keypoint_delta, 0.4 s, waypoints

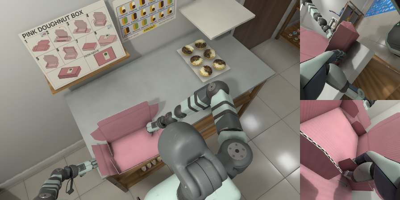R -65 1171 465, -9 98 15, -98 -7 -17, 0, tips 12 35 104, 19 44 106, 3 43 105, -10 40 101. L -393 1169 250, 10 98 16, -87 16 -46, 81, tips 13 28 92, 18 -106 93, 3 -107 94, -10 -107 91. Base. Camera 1987, -6 86 50, 100 7 0

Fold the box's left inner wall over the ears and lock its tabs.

R502507501501500500501500499t499518493i498487494m501496498r500498499 L508498515505501490506500488t500489507i500518511m500518511r500518511 B500500500
